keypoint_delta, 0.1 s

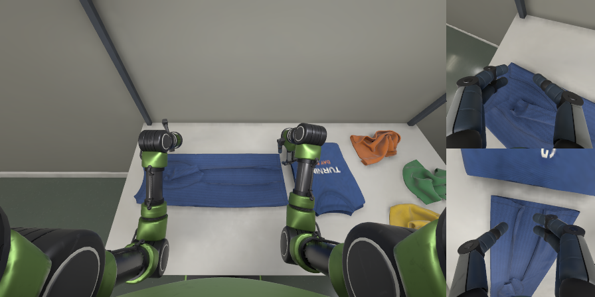R 269 703 410, 3 100 -6, 27 -6 -96, 41, tips 0 -30 145, 12 28 146, -12 28 146. L -258 660 451, -48 76 44, 86 31 39, 41, tips 0 29 145, 12 -28 147, -12 -29 146. Base. Head 0 57. Camera 1622, 0 84 54, 100 0 0

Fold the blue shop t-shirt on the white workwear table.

R499499501498502501503500493t500500500i500500500m500500500 L507498503494487514494473530t500500500i500499500m500500500 B500500500
